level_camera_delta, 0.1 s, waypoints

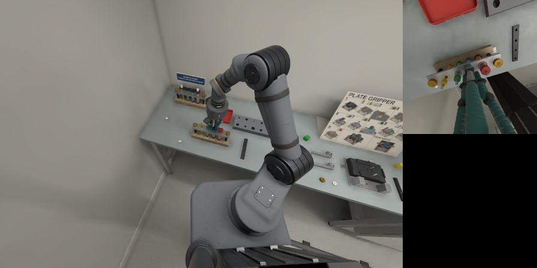R 74 699 485, 0 100 0, 99 1 13, 20. Camera 825, 0 84 54, 100 0 0

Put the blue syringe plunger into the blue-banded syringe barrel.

R500501500500500500508
